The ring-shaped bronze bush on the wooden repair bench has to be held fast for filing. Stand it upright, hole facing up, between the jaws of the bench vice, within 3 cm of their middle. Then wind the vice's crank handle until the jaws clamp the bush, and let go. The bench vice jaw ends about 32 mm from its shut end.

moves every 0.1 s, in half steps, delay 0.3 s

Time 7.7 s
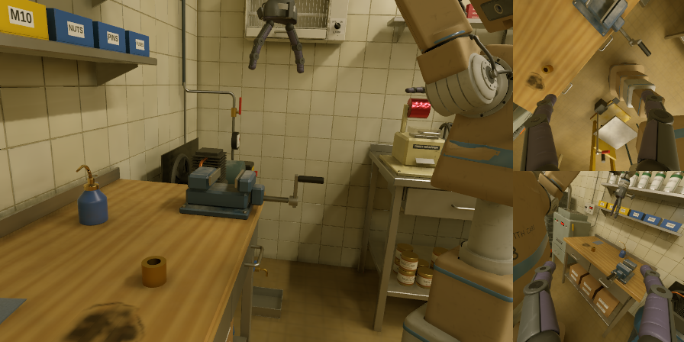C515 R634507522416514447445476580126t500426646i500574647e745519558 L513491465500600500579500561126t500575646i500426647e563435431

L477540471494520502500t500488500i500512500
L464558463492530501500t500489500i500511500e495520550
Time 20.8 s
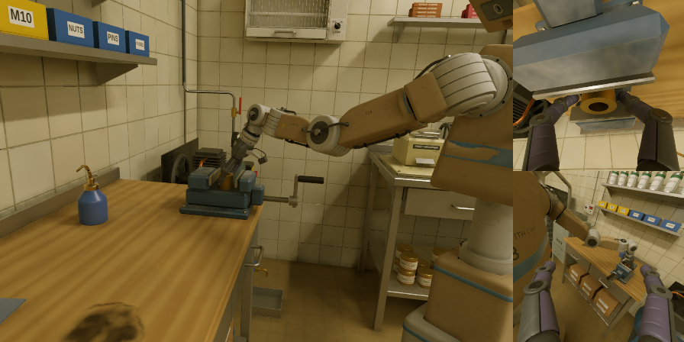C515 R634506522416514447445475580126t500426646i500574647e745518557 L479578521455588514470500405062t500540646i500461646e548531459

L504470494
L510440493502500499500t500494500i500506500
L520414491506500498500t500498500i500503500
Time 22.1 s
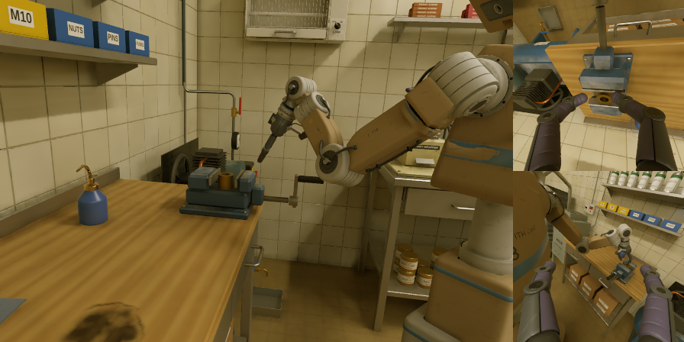C515 R634506522416514447445475580126t500426646i500574647e745518558 L511556513460587528479521405036t500527645i500475645e554547449

L600528485514494492500e540540467
L579552501510496493500i500499500e533534466
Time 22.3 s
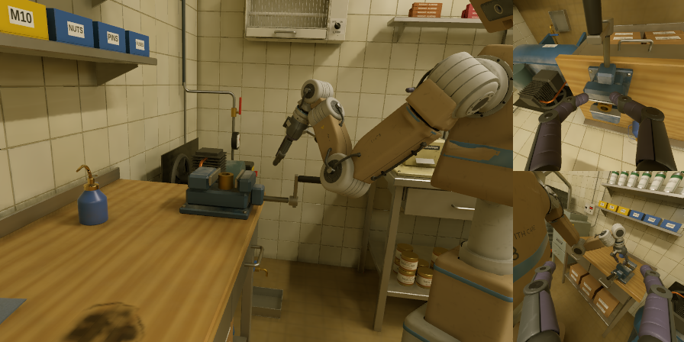C515 R634506522416514447445475580126t500426646i500574647e745519558 L522557511461586533482528406034t500526645i500476646e556552445

L557574515505498496500e527528467
L527580523
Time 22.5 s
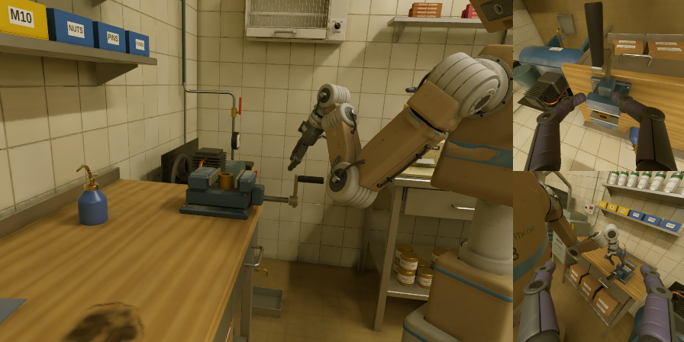C515 R634506522416514447445475580126t500426646i500574647e745519558 L534560509463585537485534407039t500528646i500472647e559556440

L508574525t500495500i500505500
L501560522
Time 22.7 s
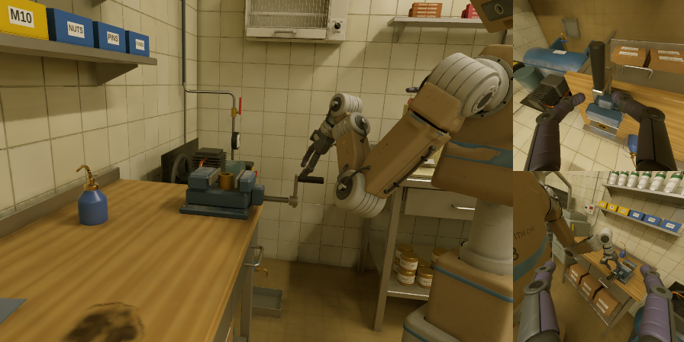C515 R634506522416514447445475580126t500426646i500574647e745519558 L542567510463585539487537408040t500528646i500472647e563560436

L499546518t500495500i500505500
L500526509t500495500i500505500
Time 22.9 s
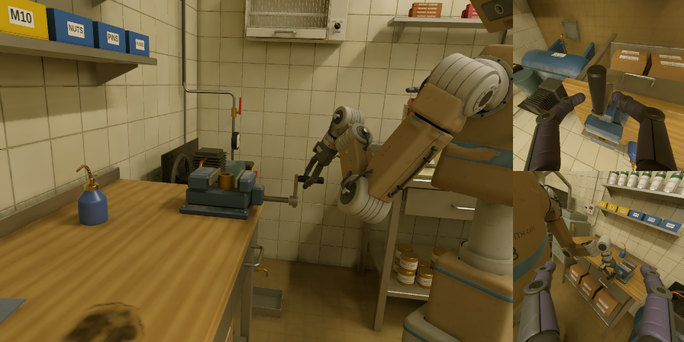C515 R634506522416514447445475580126t500426646i500574647e745519558 L544575513464585539488537408040t500528646i500472647e565562434

L500508500502500499500t500495500i500505500
Lt500495500i500505500
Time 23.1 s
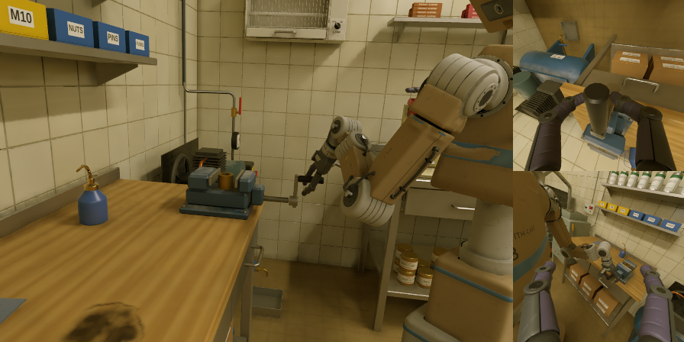C515 R634506522416514447445475580126t500426646i500574647e745519558 L544582515464585539488537408032t500524646i500476646e566563433

Lt500495500i500505500
Lt500495500i500505500
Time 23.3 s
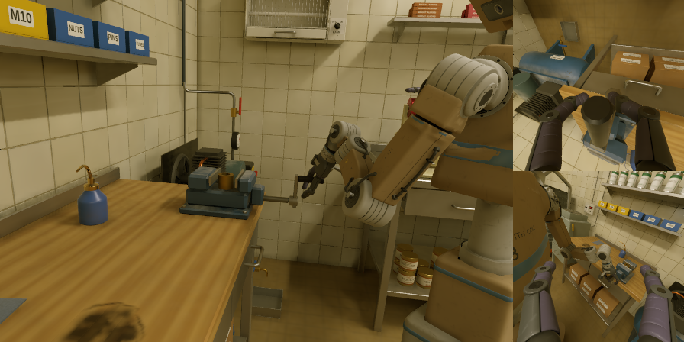C515 R634506522416514447445475580126t500426646i500574647e745519558 L544584516464585539487537408026t500521646i500478647e567563433

Lt500495500i500505500
Lt500495500i500505500
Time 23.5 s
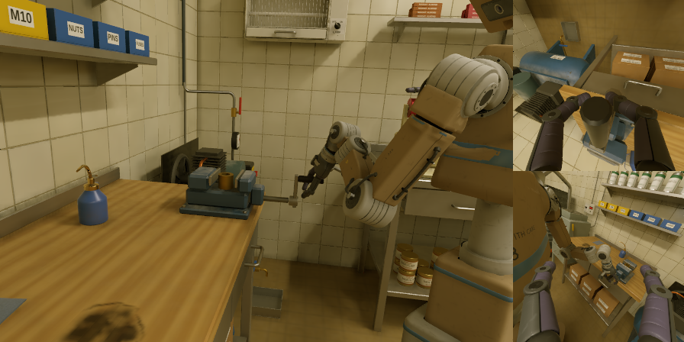C515 R634506522416514447445475580126t500426646i500574647e745519558 L544584516464585539488537408020t500518646i500481646e568563432

Lt500495500i500505500
Lt500495500i500505500
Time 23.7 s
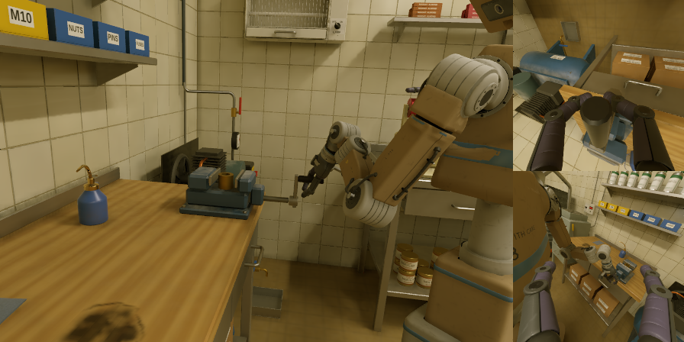C515 R634506522416514447445475580126t500426646i500574647e745519558 L544584516464585539488537408014t500515646i500484647e568563432

L497496499t500495500i500505500
Lt500495500i500505500
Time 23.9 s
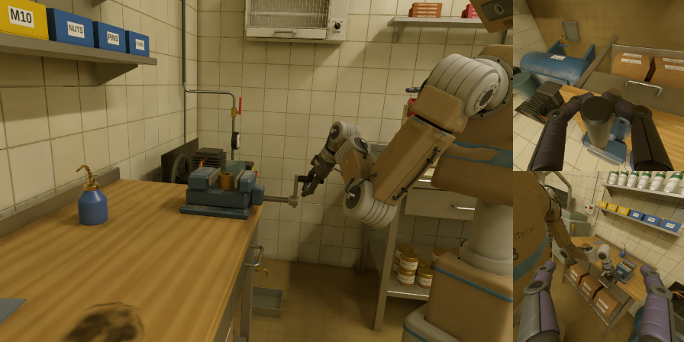C515 R634506522416514447445475580126t500426646i500574647e745519558 L544584516464585539488537408008t500512646i500487647e568563432

Li500505500
L500498496t500497498i500505498
